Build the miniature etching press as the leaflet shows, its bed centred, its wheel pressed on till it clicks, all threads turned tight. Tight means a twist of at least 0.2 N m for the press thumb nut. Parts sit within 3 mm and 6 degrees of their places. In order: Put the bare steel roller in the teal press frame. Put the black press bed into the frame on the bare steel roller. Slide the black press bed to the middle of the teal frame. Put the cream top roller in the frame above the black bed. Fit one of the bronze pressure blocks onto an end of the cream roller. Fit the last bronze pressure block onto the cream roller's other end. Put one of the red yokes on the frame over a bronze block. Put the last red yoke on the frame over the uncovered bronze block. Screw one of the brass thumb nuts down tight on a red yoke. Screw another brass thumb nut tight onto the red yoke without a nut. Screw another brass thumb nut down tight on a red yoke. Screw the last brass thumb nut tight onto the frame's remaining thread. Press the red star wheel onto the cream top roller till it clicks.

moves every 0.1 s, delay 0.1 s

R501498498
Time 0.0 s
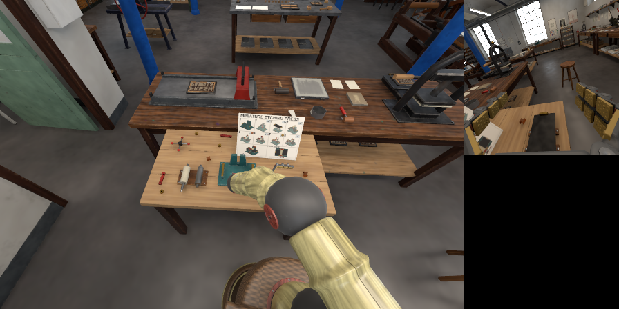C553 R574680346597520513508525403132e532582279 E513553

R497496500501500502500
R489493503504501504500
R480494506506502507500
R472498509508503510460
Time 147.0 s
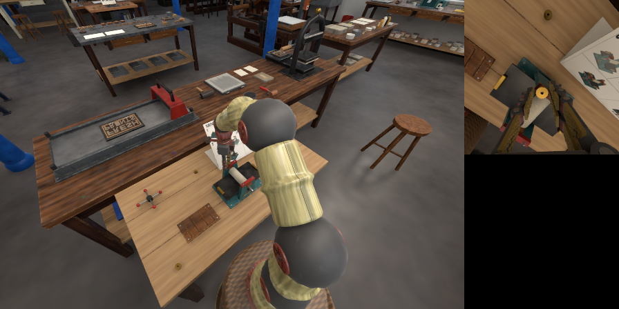C549 R493688398501600501493499600033e520558317 E471548

R501498499500446500500
R502498499500446500500
R502499499499446500500
R501499499499445500500
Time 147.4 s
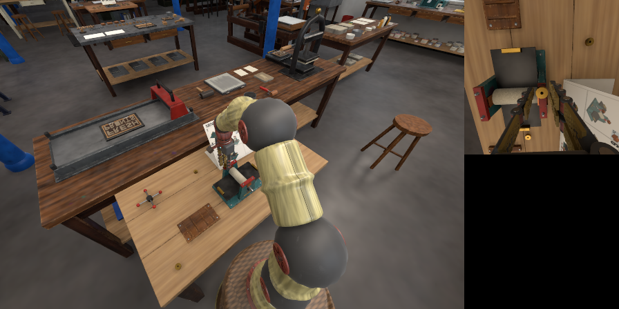C549 R493688398500600501422500563033e520557317 E471548

R501499500500445500500
R501498499500446500500
R501498499500446500500
R500498499500445500500
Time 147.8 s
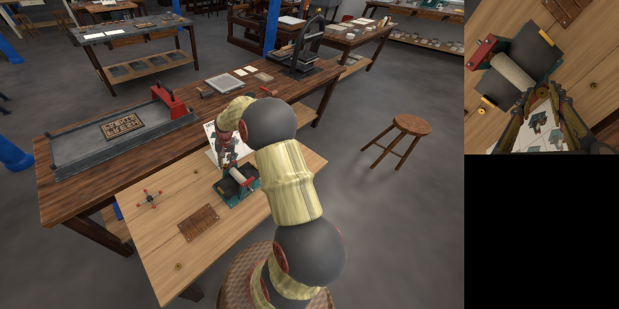C549 R493688398500600501401500486033e520557317 E471548

R501499500500445500500
R501499500500446500500
R501499500500446500500
R500498499500445500500
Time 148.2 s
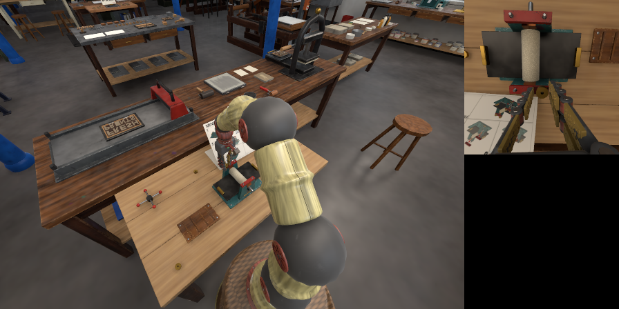C549 R493688399500600501443501418033e520557317 E471548

R500498499500445500500
R500498499500446500500
R500499499500446500500
R500498500500446500500
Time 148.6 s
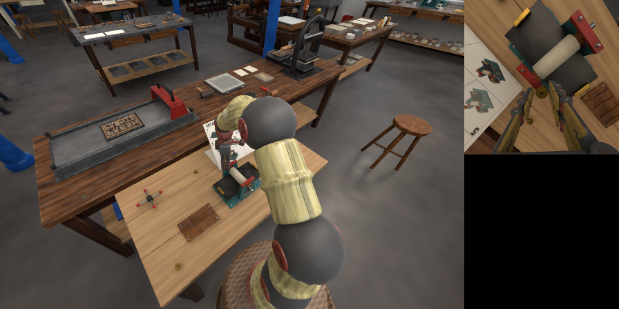C549 R493688399500600500522500402033e520557318 E471548

R500498500500446500500
R500498499500445500500
R500499498500445500500
R500498499500446500500
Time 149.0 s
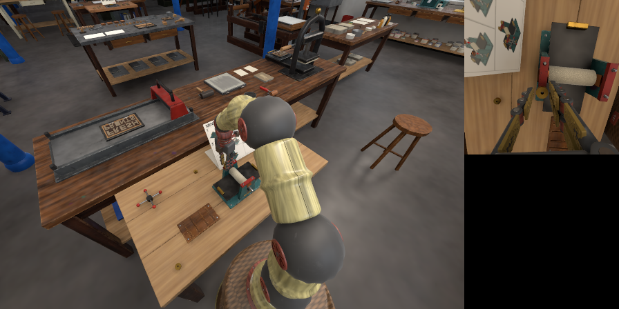C549 R493688399500600500586500450033e520557318 E471548

R501498499500449500500
R501498499500468500500
hold
Re502514494
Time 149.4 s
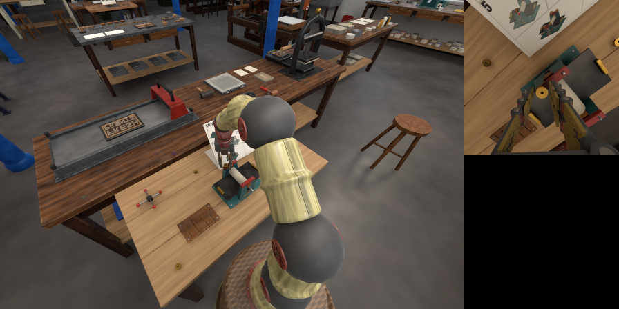C549 R493688399501600500600499506033e520557318 E471548

R501499499500500501467
hold
hold
hold
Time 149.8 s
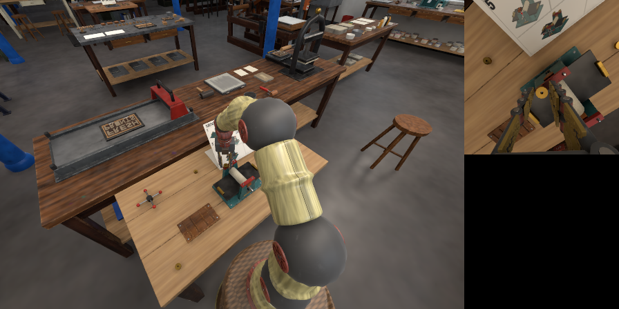C549 R493688399500600500600500506033e520557317 E471548

hold
R500498499
hold
hold
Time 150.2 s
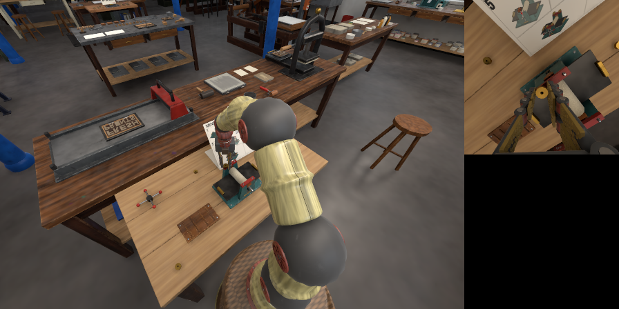C549 R493688399500600500600500506023e520558317 E471548

hold
hold
hold
hold
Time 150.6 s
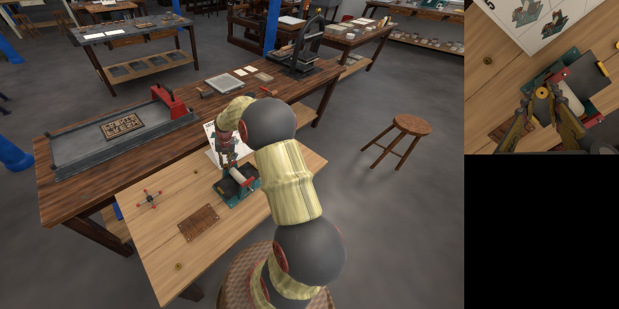C549 R493688398500600500600500506023e520558317 E471548

hold
hold
R500497499
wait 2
R500497499501522500500
R500497499501544500500
R501497499500552500500
R501497499500552500500
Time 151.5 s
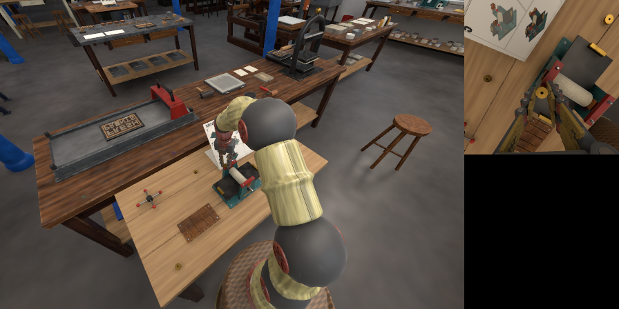C549 R493688398500600501590500456023e520557317 E471548

R501497499500553500500
R501497499500553500500
R501497499500553500500
R501497499500553500500
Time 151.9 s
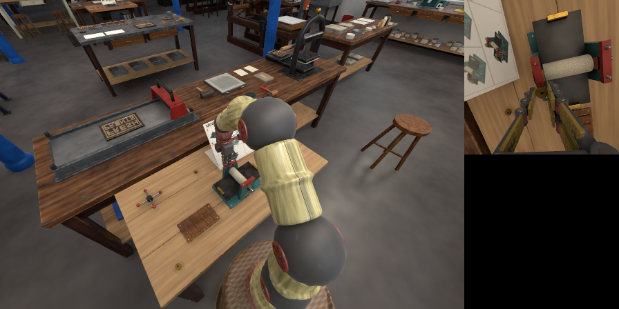C549 R493688398500600501531500405023e520557317 E471548

R501497499500552500500
R501497499500552500500
R501497498500553500500
R501497498501553500500
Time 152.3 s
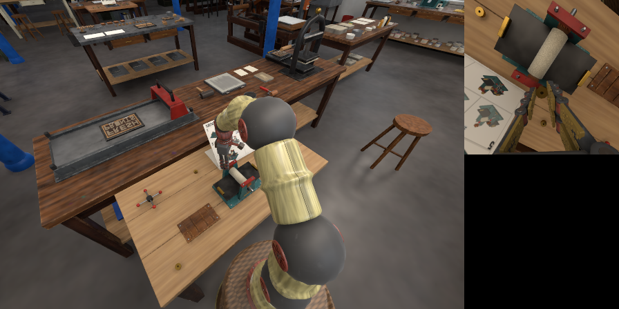C549 R493688398500600500454500411023e520557317 E471548

R501497498501553500500
R501497498500553500500
R501497498500552500500
R500497498500552500500
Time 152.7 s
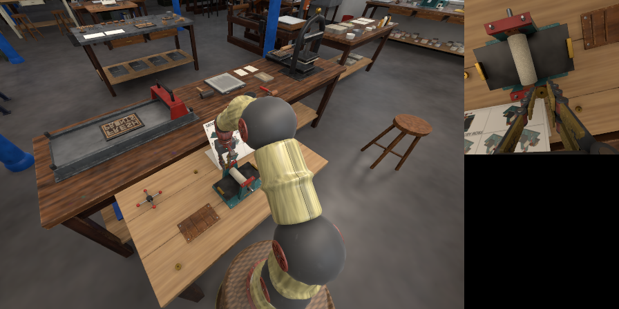C549 R493688398500600500404500470023e520557317 E471548

R500496498500553500500
R500496498500553500500
R500496498501553500500
R500496498501553500500
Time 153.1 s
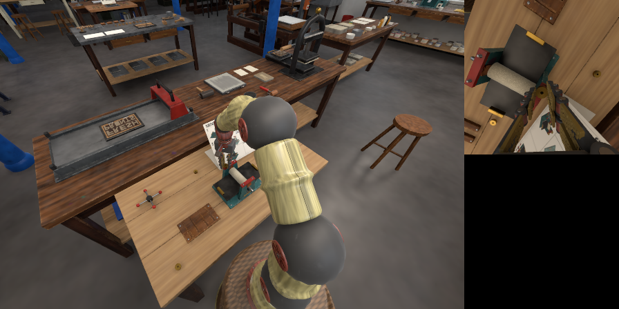C549 R493688398500600501412500548023e520557317 E471548

R500496498500553500500
R500496498500549501500
R500496499500531500500
R501495499500512500500
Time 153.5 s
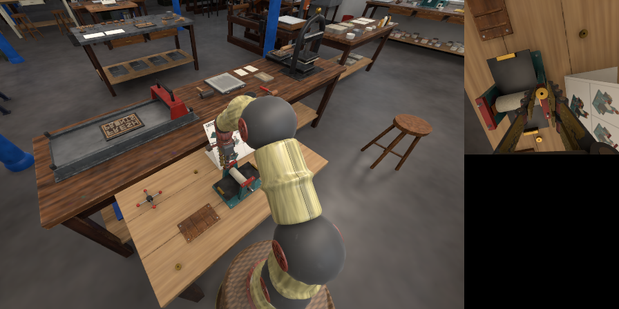C549 R493688398500600501459499591023e521556317 E471548

hold
hold
R501496498500512500500
R501496499500521500500
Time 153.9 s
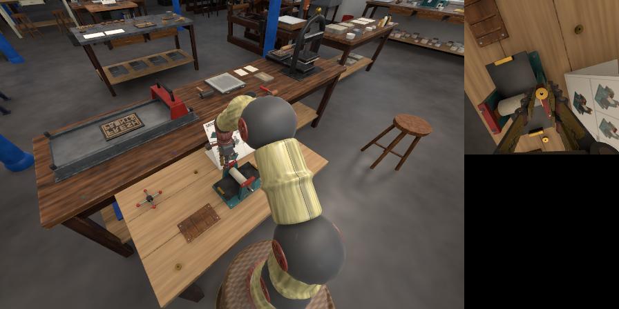C549 R493688398500600501466499594023e521556317 E471548

R501496498500516500500
hold
hold
R501498499500500500500
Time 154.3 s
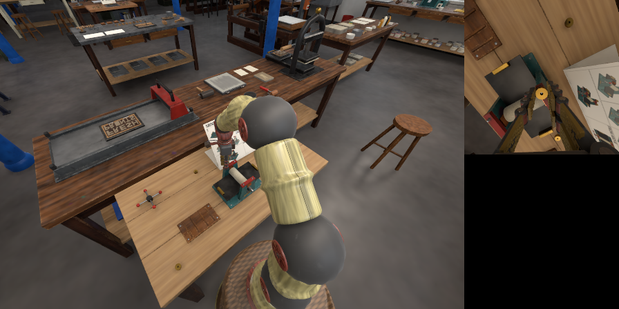C549 R493688398500600501479499598023e520556317 E471548

hold
hold
hold
R501499499
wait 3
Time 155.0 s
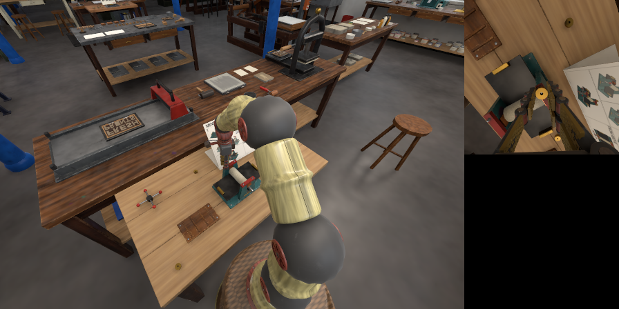C549 R493688398500600501479499598023e520557318 E471548

R501499499500500500510
hold
hold
hold
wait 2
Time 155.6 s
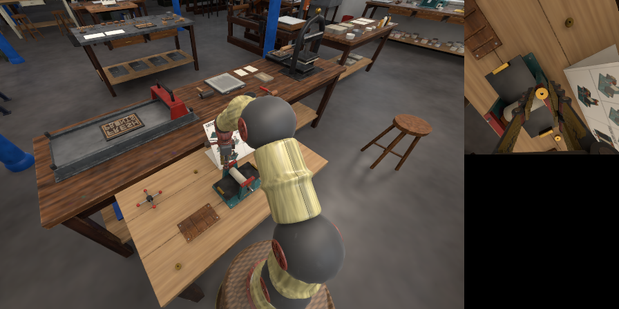C549 R493688398500600501479499598033e520557318 E471548

hold
hold
R500487498500501500500
R500476495501500500500
R496472486503496501500
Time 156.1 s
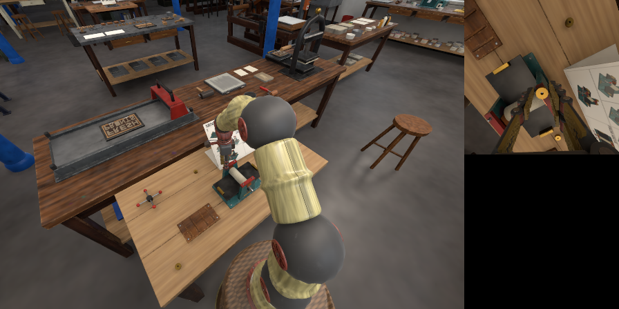C549 R493687398500600500479500598033e520556317 E471548

R491477475505492501500
R486486467507488502500
R483498462508485503510
R483507460508484503500
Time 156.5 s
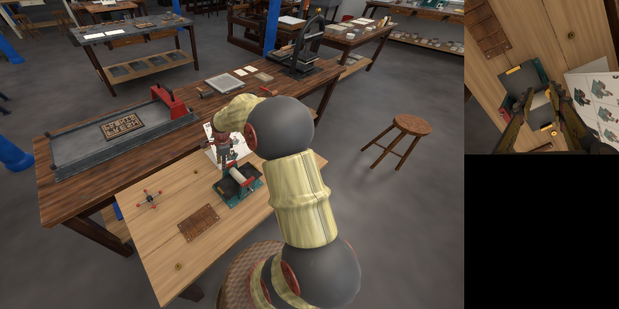C549 R488678387497599510466490593033e523548299 E471548

R482510459508484502500
R482512459508484502500
R482512458507483502500
R482512456505483502500
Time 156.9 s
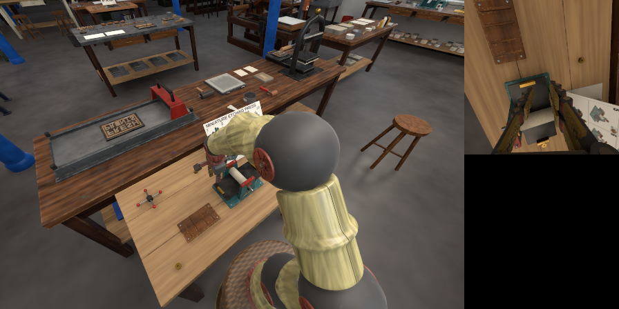C549 R480683370490597521445477580037e526546286 E471548

R482513455504483502500
R482514454503482502500
R481514454502482501500
R480513454501482500500
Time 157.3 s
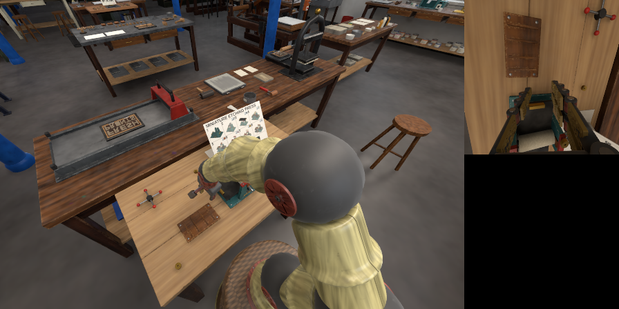C549 R471689350482595524426471561043e527546278 E471548

R480513453500482499500
R481513453498482498500
R481514453497482497500
R481514454496482496500
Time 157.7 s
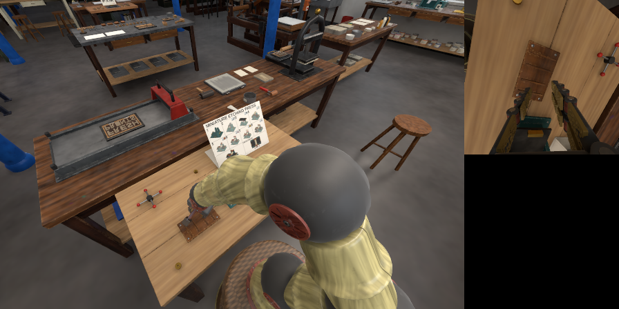C549 R462696330479596519412473539043e525547276 E471548

R482513455496483495500
R482512456495483494500
R483512457495483493500
R483512458495484493500
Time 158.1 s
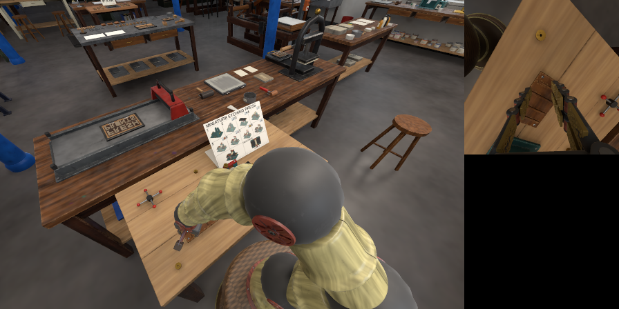C549 R454702311485598510403483516043e516549276 E471548

R484512459495485492500
R485510463496486492500
R487508468496487493500
R491506475497491495500
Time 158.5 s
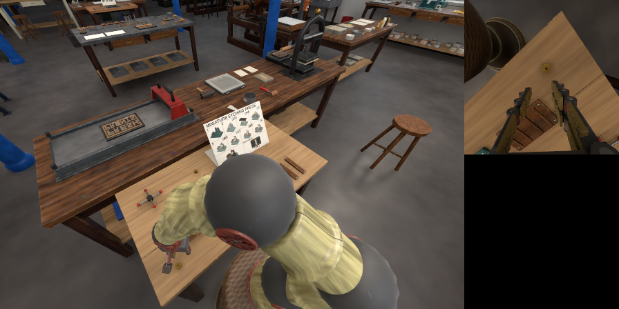C548 R448707294496600503400496494043e505552275 E471548

R495504483497494497500
R498501492498497499500
hold
hold
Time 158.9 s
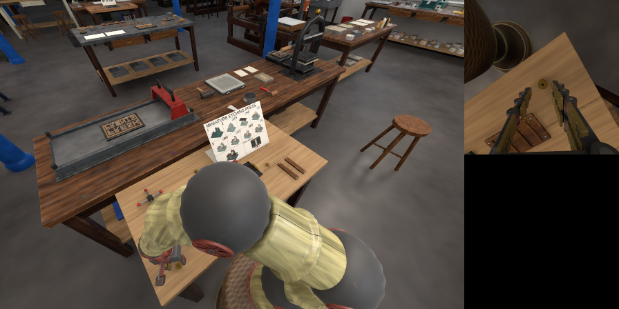C548 R446709288500600501401500486043e502553275 E471548

hold
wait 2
R501499500
hold
hold
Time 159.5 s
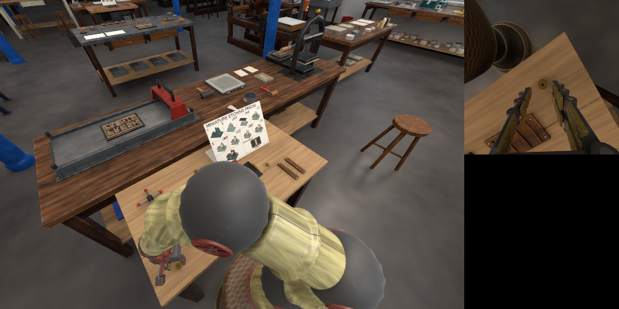C548 R446710288500600500401500486043e502553275 E471548

hold
R501501499500497500500
R501504499500493500500
R500507499500490500500
R500510499500488500500
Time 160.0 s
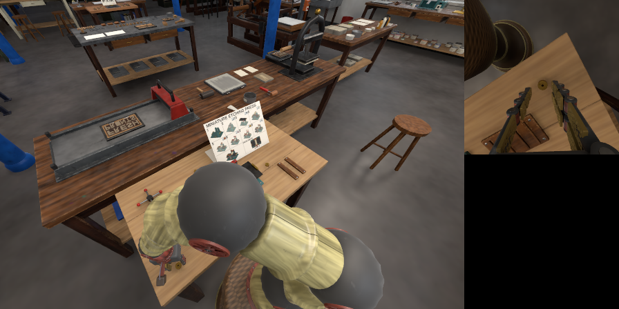C548 R445711288500600500402500479043e500554275 E471548

R500513499500488500500
R500515499500490500500
R501515500
R502514500500498501500
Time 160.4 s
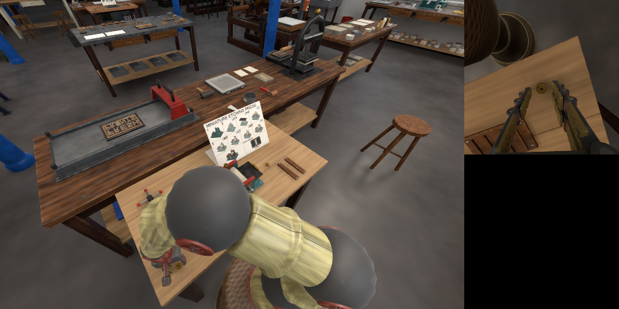C548 R445718288501600500407501464043e494558276 E471548

R502507500e496508501
hold
hold
hold
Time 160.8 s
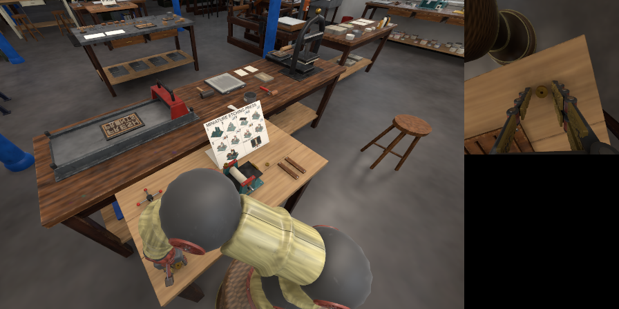C548 R445720288500600500407500463043e494559276 E471548

R500499499500501500460
R501499499500500500460
R501499500500500500460
hold
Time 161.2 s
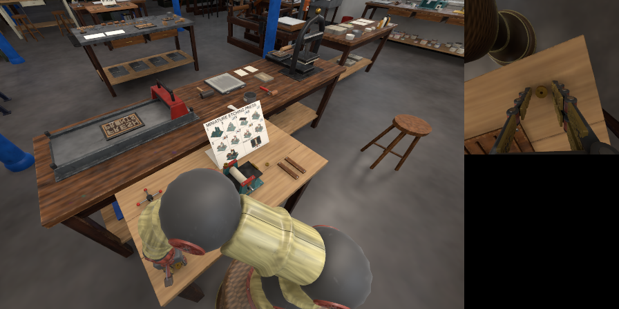C548 R445720288500600500407500463041e494559276 E471548

R502498500500500500462
hold
hold
hold
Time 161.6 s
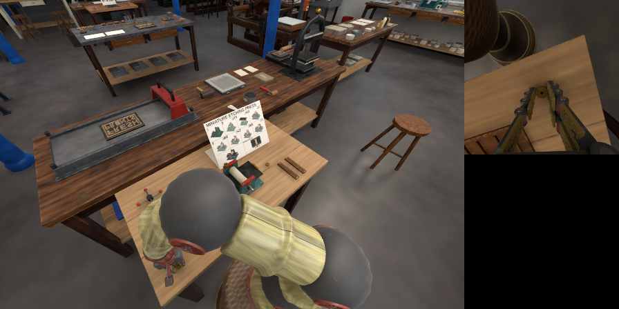C548 R445720288500600500407500464024e494559276 E471548

hold
hold
hold
hold
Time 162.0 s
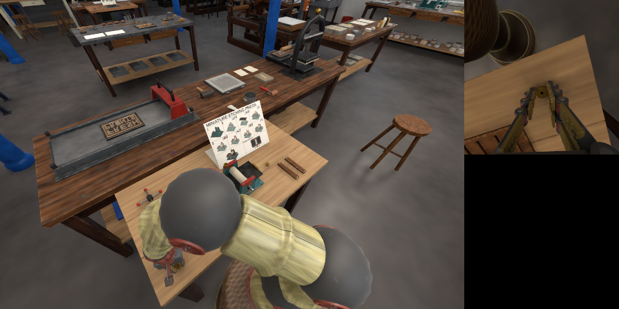C548 R445720288500600500407500464023e494559276 E471548

R503489502500499500500
R506480506500498500500
R514475515500494500500
R524476524500491500500
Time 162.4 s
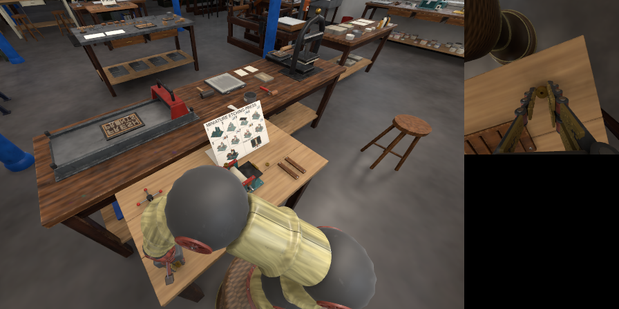C548 R447715290500600500408500461023e500555277 E471548

R529478532500488500500
R533481536501486500500
R534483538501486499500
R534483538501485499500
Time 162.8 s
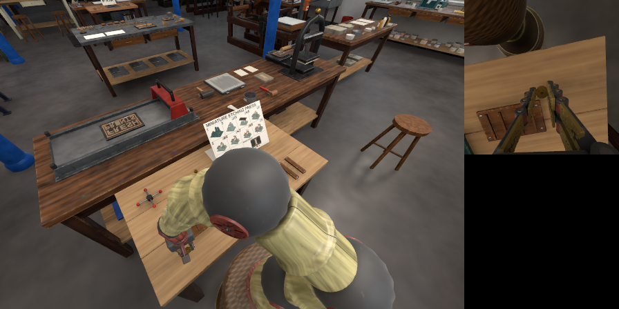C549 R459706304499600499417498445023e512549279 E471548

R534483538501485499500
R534483538501486499500
R534483538501486499500
R534483538502485499500
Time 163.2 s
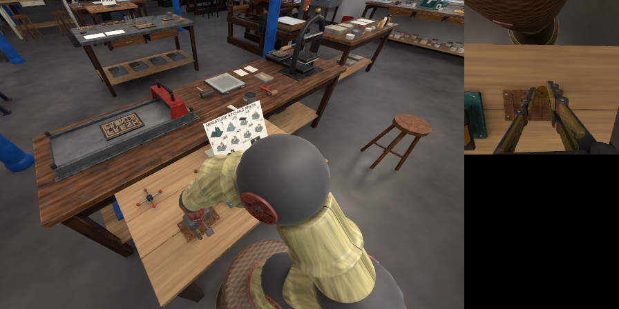C549 R471700319499600499429498430023e519547281 E471548

R535483538502485499500
R535483539501485499500
R535483539501485499500
R534483538501486499500
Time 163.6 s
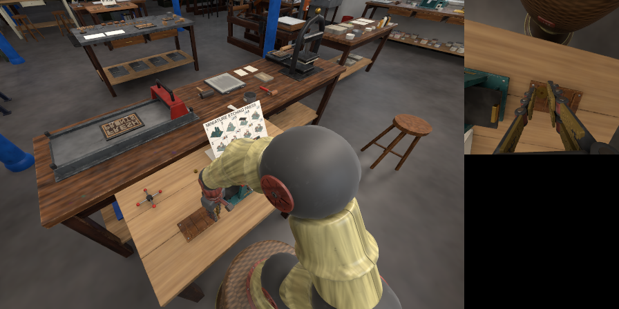C549 R487692338498600499448499414023e527544282 E471548

R534483538501486499500
R534483538501485498500
R534483539501485499500
R534485539501486499500
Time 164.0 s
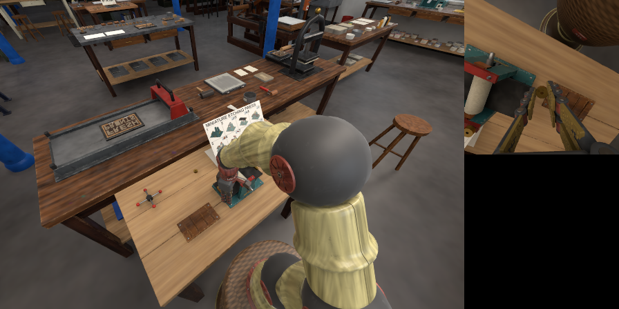C549 R501685354499600500468499405023e530543286 E471548

R532489536501487499500
R529495531501488499500
R522500524501490499500
R514503516501493499500
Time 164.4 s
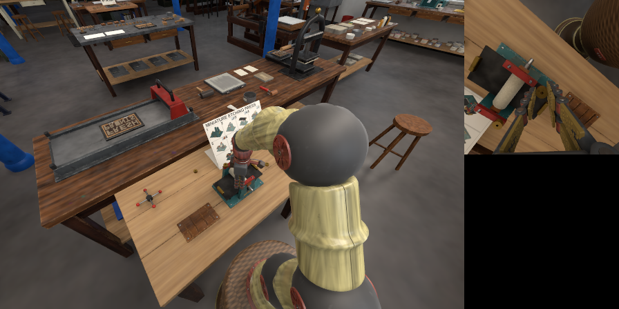C549 R514682369499600500486499401023e532544293 E471548

R507502507
hold
hold
hold
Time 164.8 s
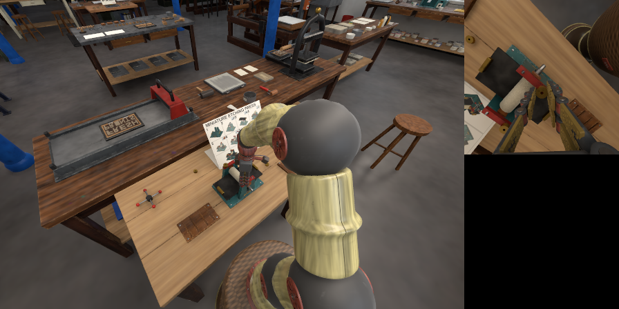C549 R516683371500600500491500400023e532544295 E471548

R500499500
hold
R500499500
R500499500
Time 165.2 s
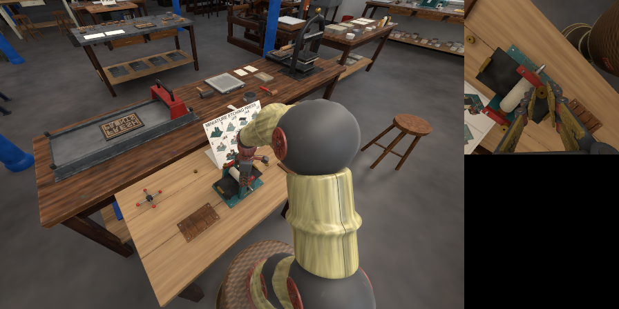C549 R516683372500600500491500400023e532545295 E471548

hold
hold
R501500498
R501501496
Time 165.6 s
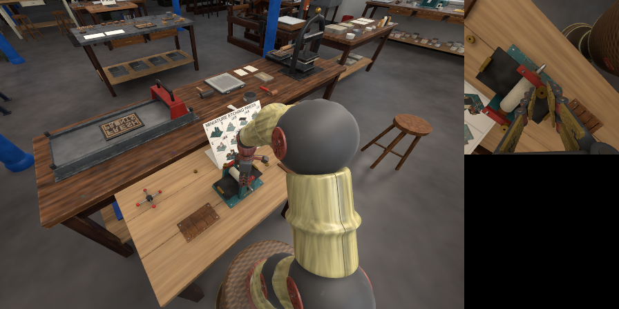C549 R516684372500600500491500400023e532545295 E471548

R501502497
R500503498
R500504498
R500503499
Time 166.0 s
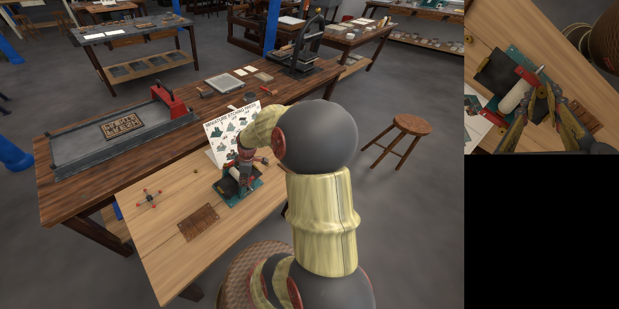C549 R516686371500600501491501400023e531545296 E471548

hold
hold
R501500498500521500500
R501500498500542500500
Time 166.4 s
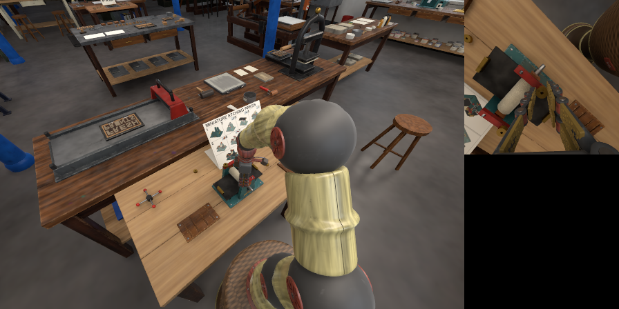C549 R516686371500600501479501402023e531545296 E471548

R501500498500550500500
R501500498500551500500
R501500498500551500500
R501500498500551500500
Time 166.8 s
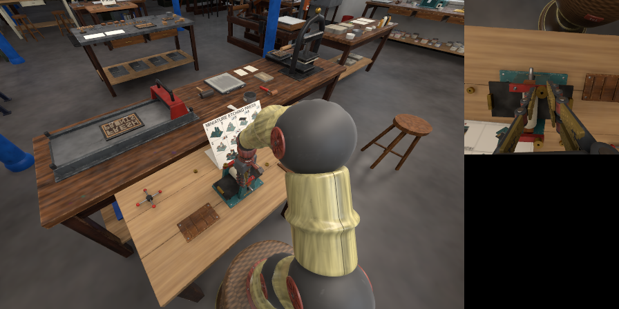C549 R516686371500600501418500443023e531545296 E471548

R501500498500551500500
R501500498500551500500
R501500499500551500500
R501500499500551500500
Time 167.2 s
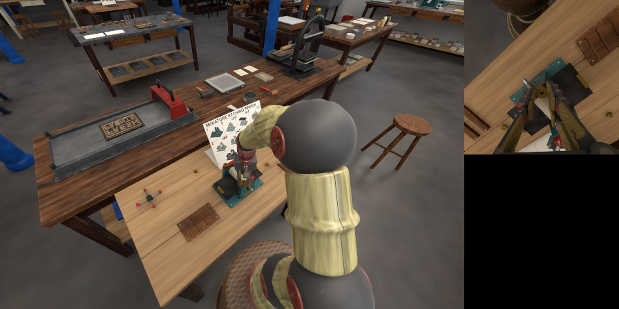C549 R516686371500600501401500515023e531545296 E471548

R501500499500551501500
R501500499500551501500
R501500499500551500500
R501500499500551500500
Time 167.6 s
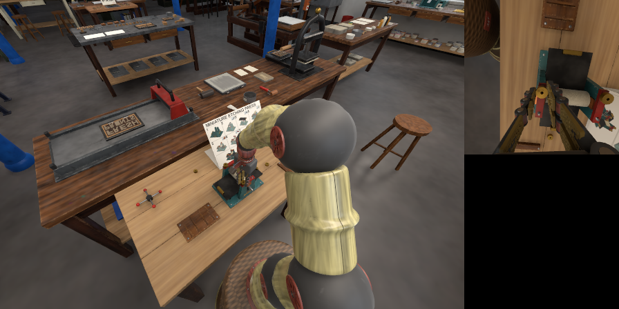C549 R516686371500600501439499579023e531545296 E471548

R501500499500551500500
R501500499500551500500
R501500499500551500500
R501500499500551500500
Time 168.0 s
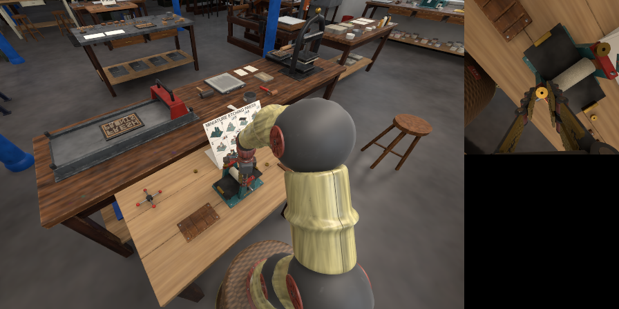C549 R515686371500600501510499600023e531545297 E471548

R501500499500551500500
R501500499500551500500
R501500499500551500500
R501500499500547500510
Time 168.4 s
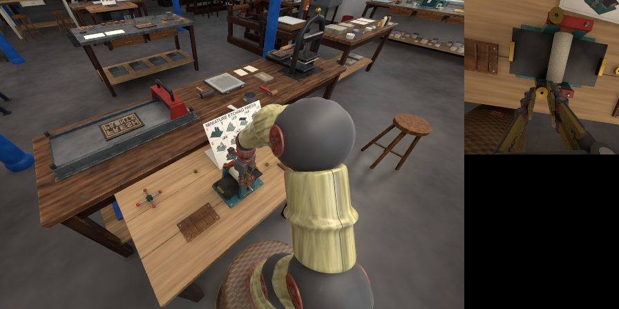C549 R515686371500600500575500566023e531545297 E471548

R501500498500530500500
hold
hold
hold
